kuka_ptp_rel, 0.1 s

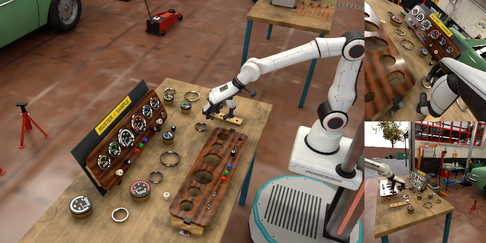R joints -17 -3 119 4 33 -28, 554 199 78, -1 0 -100, 89 46 -1, 23, tips 24 36 155, 24 97 156, 9 62 105, -14 57 93, -30 56 84. Torso joints 391. Base. Camera 227 1493 1114, 29 -73 -62, -92 -39 3

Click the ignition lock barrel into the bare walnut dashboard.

PTP_REL {A1 3.41, A2 0.95, A3 -0.55, A4 4.80, A5 0.91, A6 -8.41}
